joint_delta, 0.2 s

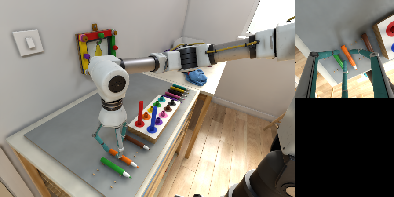R joints 65 8 -76 80 -118 94 37, 483 115 51, 0 0 -100, -86 -51 0, 39, tips 0 -26 200, 23 13 199, -22 13 199. Torso joints 369. Base. Camera 234 390 529, 37 -75 -56, -86 -50 9

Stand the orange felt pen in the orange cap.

R494500495495494491499501t500501500i500499500m500499500 B500500500
